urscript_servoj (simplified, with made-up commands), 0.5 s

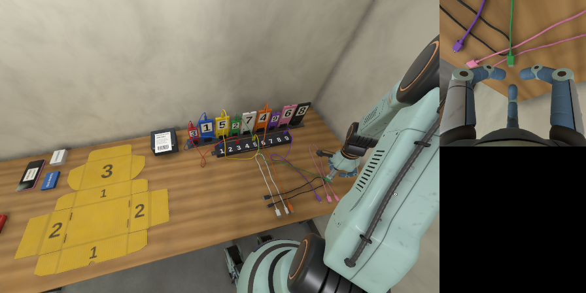R joints 49 34 115 -8 25 27, 238 -376 839, -11 -13 -99, 37 -93 8, 27, tips 0 -21 133, 18 11 133, -18 11 133. Torso joints 270. Base. Camera 43 192 1509, 56 -14 -82, -24 -97 0
servoj([0.8612, 0.5902, 2.0030, -0.1464, 0.4361, 0.4736])
rq_move(207)
set_thumb([0.000, -0.021, 0.133])
set_index([0.018, 0.011, 0.133])
set_middle([-0.018, 0.011, 0.133])
set_torso([0.270])
set_base([0.000, 0.000, 0.0000])

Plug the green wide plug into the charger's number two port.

servoj([0.8562, 0.6324, 1.9979, -0.1655, 0.3988, 0.4961])
set_thumb([0.000, -0.021, 0.132])
set_index([0.019, 0.011, 0.133])
set_middle([-0.019, 0.011, 0.133])
